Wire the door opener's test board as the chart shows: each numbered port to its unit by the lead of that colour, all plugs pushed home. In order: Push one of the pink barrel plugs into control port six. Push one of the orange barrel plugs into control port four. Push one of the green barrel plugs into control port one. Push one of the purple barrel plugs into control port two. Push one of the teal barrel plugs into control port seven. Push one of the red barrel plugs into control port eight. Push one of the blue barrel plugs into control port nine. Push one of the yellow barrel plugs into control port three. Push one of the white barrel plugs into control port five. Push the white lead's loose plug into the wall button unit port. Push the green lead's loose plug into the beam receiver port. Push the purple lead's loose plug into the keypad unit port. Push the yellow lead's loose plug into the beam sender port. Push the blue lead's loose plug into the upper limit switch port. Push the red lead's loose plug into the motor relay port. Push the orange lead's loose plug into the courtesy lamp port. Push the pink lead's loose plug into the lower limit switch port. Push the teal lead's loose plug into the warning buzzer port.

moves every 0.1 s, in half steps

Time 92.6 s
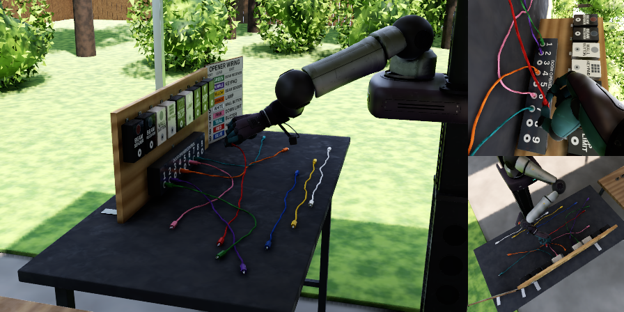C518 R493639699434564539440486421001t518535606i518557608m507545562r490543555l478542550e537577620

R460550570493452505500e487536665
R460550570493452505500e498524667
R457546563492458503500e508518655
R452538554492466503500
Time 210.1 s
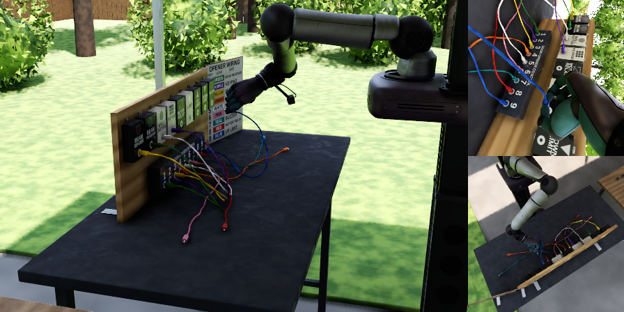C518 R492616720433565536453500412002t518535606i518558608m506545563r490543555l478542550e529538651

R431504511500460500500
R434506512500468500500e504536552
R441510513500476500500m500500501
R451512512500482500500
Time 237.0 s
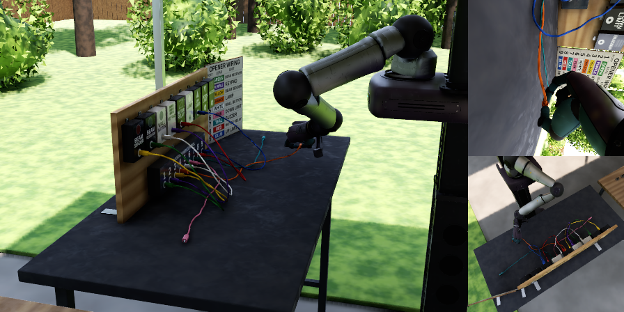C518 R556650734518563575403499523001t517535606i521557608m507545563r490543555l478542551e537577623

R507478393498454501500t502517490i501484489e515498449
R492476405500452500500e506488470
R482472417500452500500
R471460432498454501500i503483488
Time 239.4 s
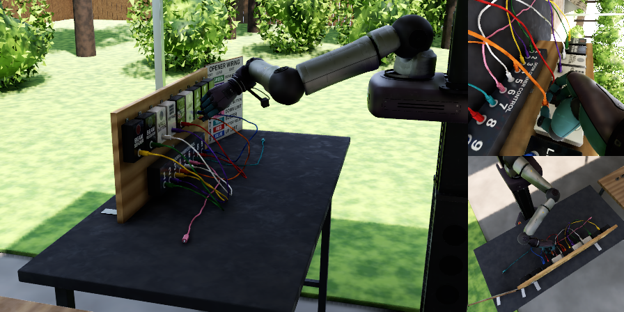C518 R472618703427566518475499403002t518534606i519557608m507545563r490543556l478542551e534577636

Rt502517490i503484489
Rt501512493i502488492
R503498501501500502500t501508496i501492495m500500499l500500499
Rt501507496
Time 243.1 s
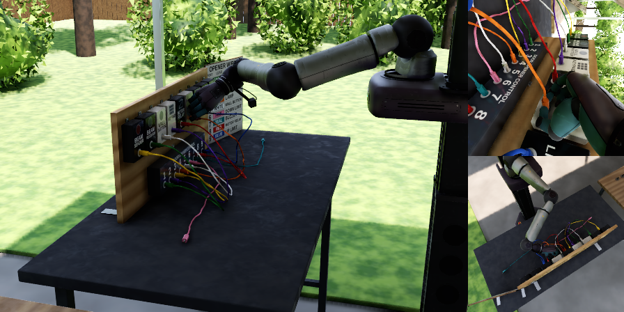C518 R464618706425565516479500402005t520532606i519559607m507545563r490543555l478541551e533575643

R504496500
R512484498t500499500i500503500m500499503r500499502l500500501
R523468492t499501500i499503500m500499507r500498506l501497503e499496485
R537456480499504498500m500498507r500499504l501498505e499494464
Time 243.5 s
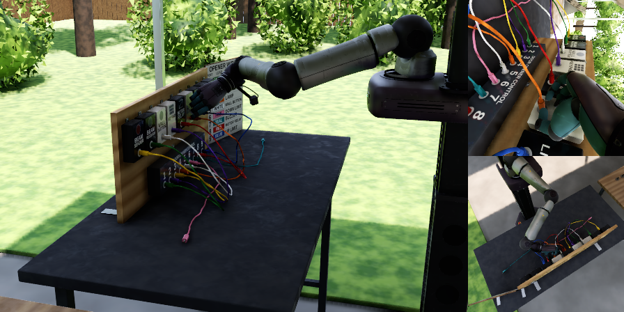C518 R466615705425565516478500402008t519530606i518563607m507544568r490541559l478540553e533575641

R552454462498508494500t498501500m499500506r501497504l501499503e502494442
R560466431495518487500m499500505r500499505l501500502e511494402
R563480404492526479500l500500502e523496372
R563492387491532476500m500500502r500501503l500500502
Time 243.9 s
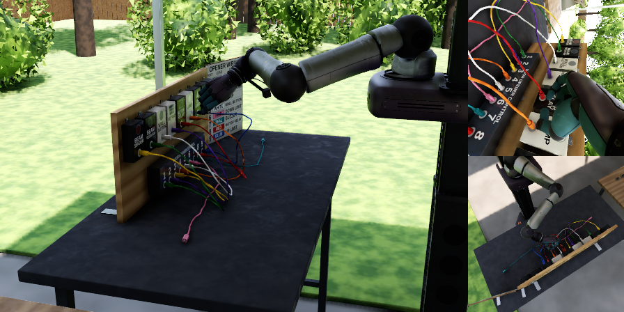C518 R476610693433571522468499405008t518531606i518564607m506543573r490540564l478539557e535574627

R561496382490534474500r500500502l500500502
R558498380488534473500
R552500382486534473500r500500501l501500502e565482365
R540504383486536473500e572480377
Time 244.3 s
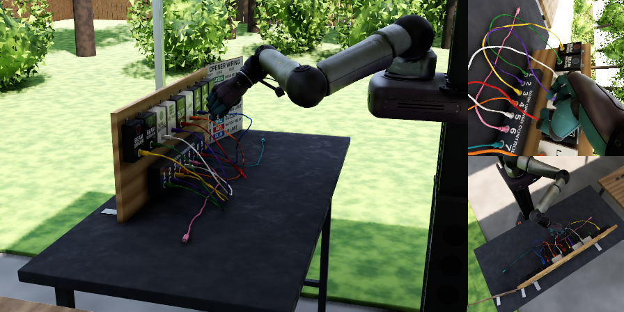C518 R486610672451582529448499414008t517531606i518564607m506543573r490540566l479539559e543571601

R523508385485536476500e575474387
R504514385483536477500e574468400
R491518388481536477500e567464417
R482520389481536477500e563462430
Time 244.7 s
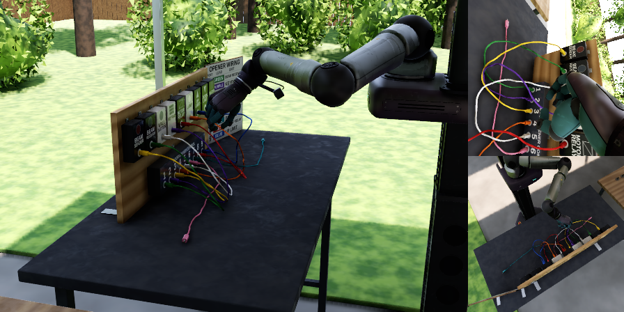C518 R487614652469591528431499428008t517531606i518564607m506543574r490540566l479539559e556566583

R480520390480534480500e562464437
R480520388479534482500e557464447
R480520390477536483500e550462456
R480520390477536483500e546462462
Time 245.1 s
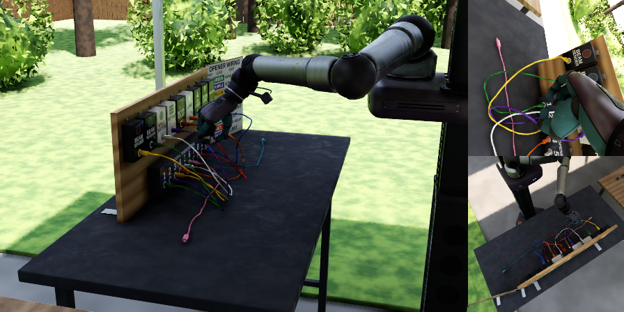C518 R483618632486597520417500444008t517531606i518564607m506543574r490540566l479539559e566560573

R480520390475536486500e541464468
R482522389474534488500e537468473
R483522391474536488500e534470477
R483522391472536489500e531472480
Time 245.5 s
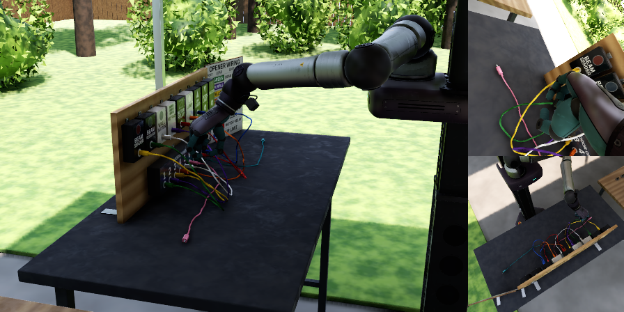C518 R480622612497600507407500463008t517531606i518564607m506543574r490540566l479539559e572554568

R483522391473536491500e526472484
R482522394472536493500e521480488
R484522393473534495500e523480487
R483530397471534496500e516492492
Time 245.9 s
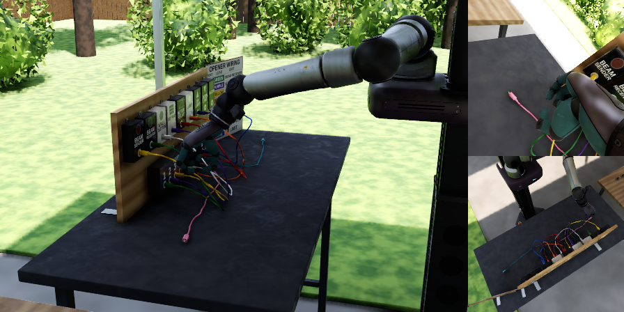C518 R476627593501600491401500484008t517531606i518564607m506543574r490540566l479539559e576549566

R483540404471534498500e511500494
R480566429472534500500
R478594453474532499500e485548512
R478610480478528499500e475566520
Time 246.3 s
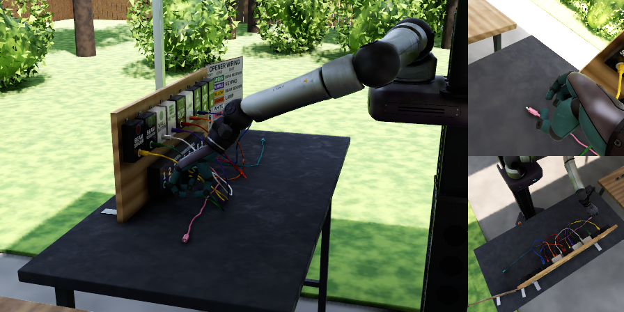C518 R472639579499597474400500504008t517531606i518564607m506543574r490540566l479539559e576552566

R482616498481522501500e475576524
R486602509486516503500e479574525
R491576510491512503500
R496542506
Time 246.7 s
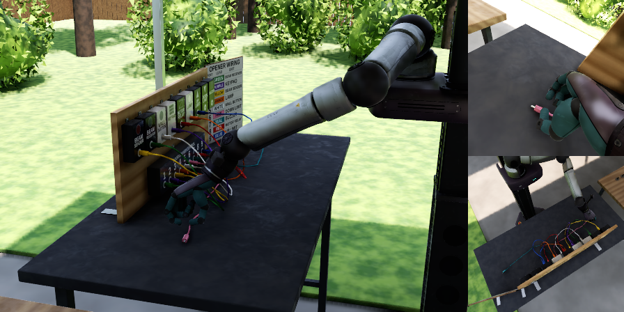C518 R469655580495594467401500514008t517531606i518564607m506543574r490540566l479539559e572564570

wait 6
R501496502
hold
hold
hold
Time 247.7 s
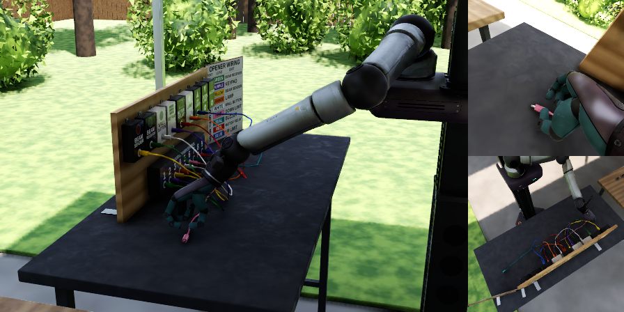C518 R469657580495594467401500514008t517531606i518564607m506543574r490540566l479539559e572565571

R503512501498498501500t500498500i500502500
R503524503497496499500
R503532503
R503530503m500500501
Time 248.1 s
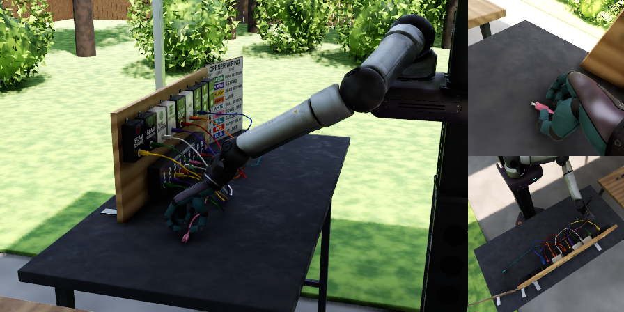C518 R469660580496594466401500513011t517529606i518566607m506543574r490540566l479539559e570567572

R504526500500498500500e488508509
R503522501e486504509
R503514501e488500507
R503506501e495502504
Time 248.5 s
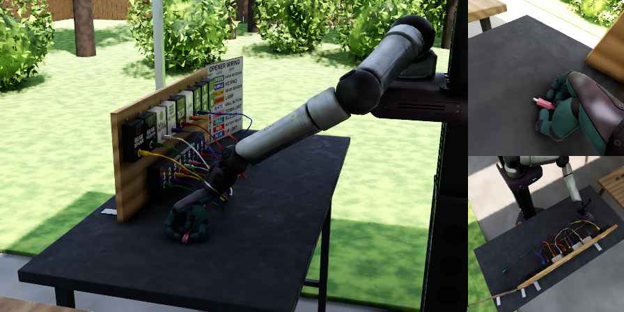C518 R469664580496594466401500512011t518529606i518566607m506543574r490540566l479539559e569569573

Re498500501
hold
Rt500499501
Rt500504501i500495501
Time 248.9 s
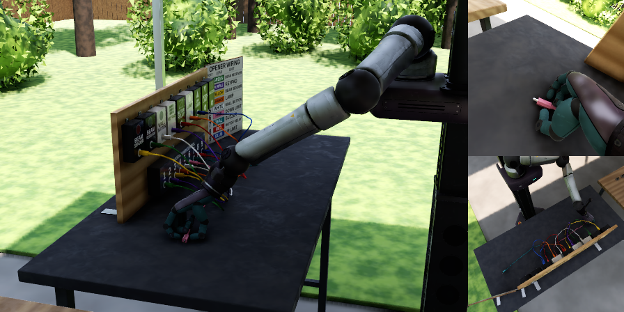C518 R469664580496594466401500512011t518529606i518566607m506543574r490540566l479539559e569568573

hold
Ri500495500
Rt500502500i501495500
Ri501495500
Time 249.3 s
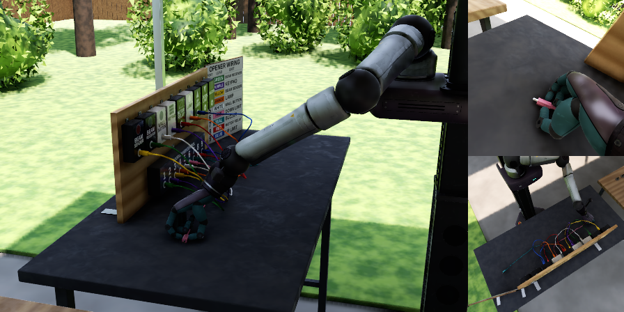C518 R469664580496594466401500512003t518533606i518559608m506543574r490540566l479539559e568568573

Rt499502500i500495500
Rt499500500i499500500
Rt500505497i501494497m500500498r500500499l500500499
Rt501512494i502488493m500500497r500500497l500500497
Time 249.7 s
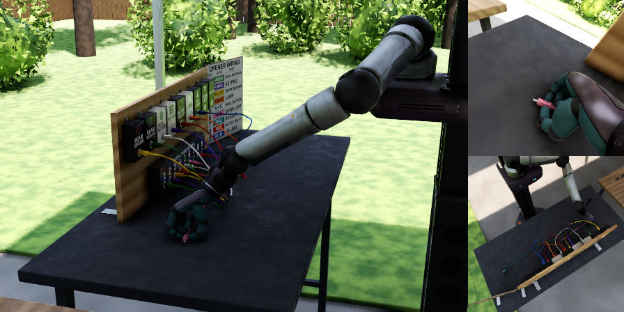C518 R469665580496594466401500512001t518534606i519557607m506543573r490540566l479539559e569568573

Rt502517491i504484490m500500497
Rm500500497r500500497l501500497
Rt502517491i503484491m500500497r500500497l501501498
Rm500500497r500500497l501501498
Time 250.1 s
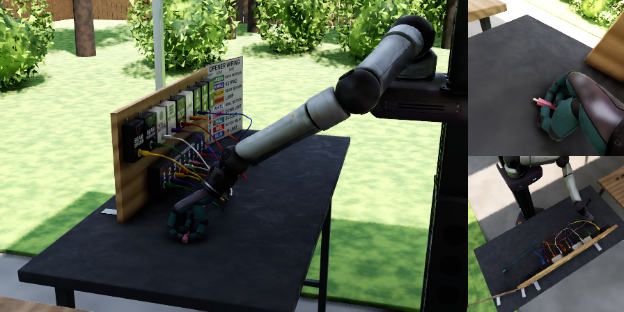C518 R469665580496594466401500512000t518535606i519556607m506543569r490540562l479540555e569568573

Rm500500497r500500497l500500498
Rt502517490i503484490m500500497r500500497l500500498
hold
Rm500500497r500501498l500501498e494496502
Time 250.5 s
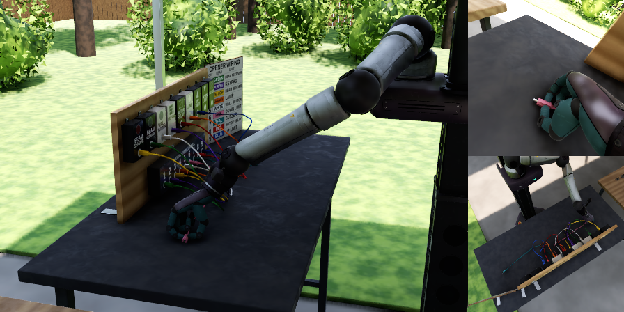C518 R469665580496594466401500512000t518535606i519556607m506543566r490540559l479540553e569568573

Re477470506
R503502501e455442517
Rm500501498r499501499l500501499e441426526
Re437422536
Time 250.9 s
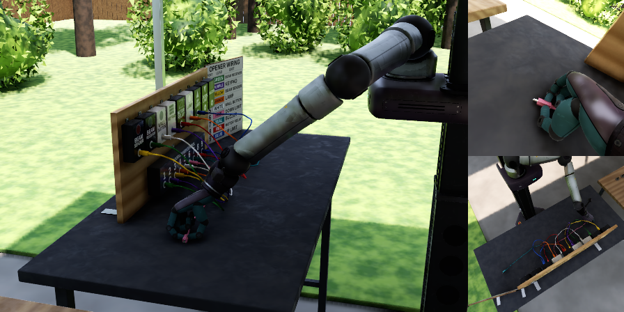C518 R469665580496594466401500512000t518535606i519556607m506544563r490541557l478541551e563561575

Re434428546
Rm500501500r500501499e438436551
Re443444553
Re449454553
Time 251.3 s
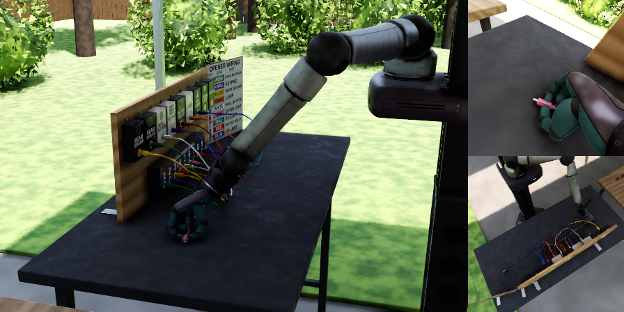C518 R469665580496594466401500512000t518535606i519556607m506545563r490542556l478542551e553549583

R503500501e449462557
Re455464557
Re458470558
Re461476557
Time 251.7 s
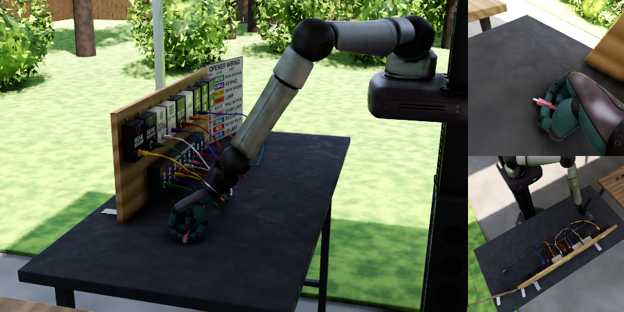C518 R469665580496594466401500512000t518535606i519556607m506545563r490542556l478542551e545542593

Re462482559
Re466486557
R503488501500504500500
R505472502500510500500
